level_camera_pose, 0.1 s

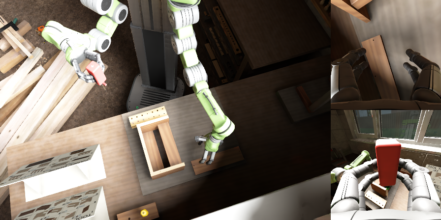R -292 887 528, 72 16 -67, -68 0 -73, 35, tips 18 -22 144, 18 29 147, -18 29 147, -18 -22 144. L 170 1311 302, -25 94 -25, 3 27 96, 90, tips 18 53 146, 18 -53 146, -18 -53 147, -18 53 146. Base. Camera 2208, -2 92 38, 100 2 0
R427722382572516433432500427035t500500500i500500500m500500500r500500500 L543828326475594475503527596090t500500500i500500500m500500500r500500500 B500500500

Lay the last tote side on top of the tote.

R427722382572516433432500427020t500537479i501445467m501446467r501549465 L552830323488598487486511598090
